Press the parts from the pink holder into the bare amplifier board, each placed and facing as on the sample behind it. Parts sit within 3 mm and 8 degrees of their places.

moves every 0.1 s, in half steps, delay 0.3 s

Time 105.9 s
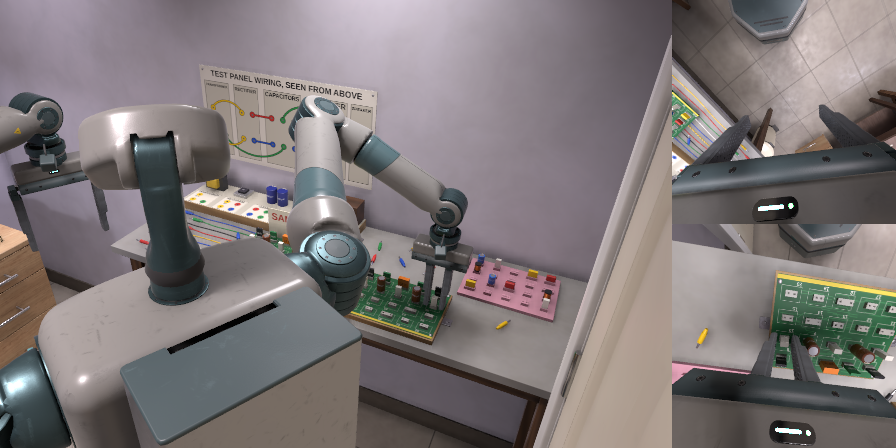C531 R561700493499600500410500543027e489593513 L361646479500600500420500440128e322590403

R508430501
R519426505500500500507
R544440514
R570460524
R596478534
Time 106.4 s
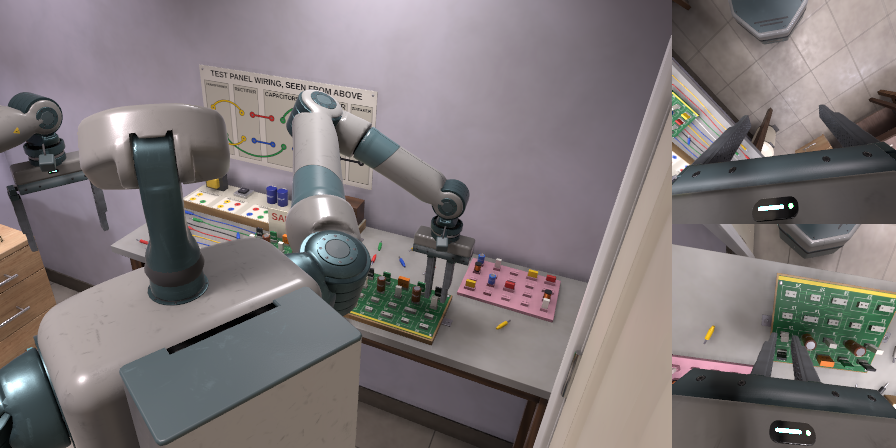C531 R561695493500600500410500543027e488589512 L361646478500600500420500440128e322590403

R612490539
R620496543502502499500
R624498545
R624498545
R624498545
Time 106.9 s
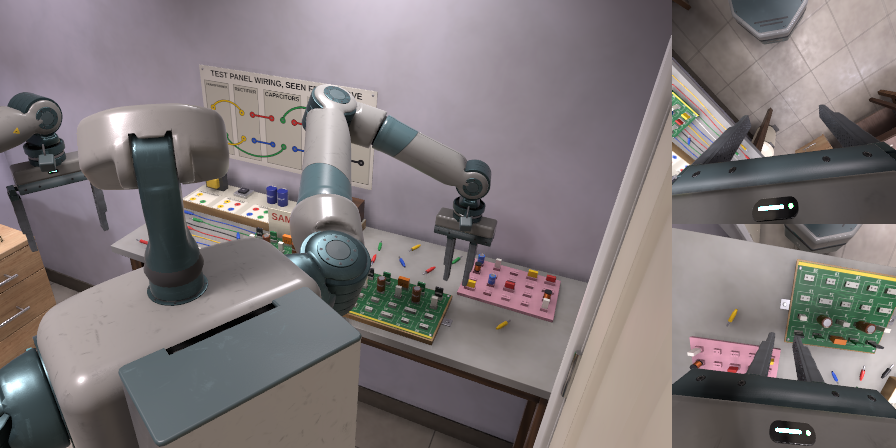C531 R576685499499600500410499543034e498588512 L361646478500600500420500440128e322590403

R617510543
R606524538
R585528530
R561524523
R535512513
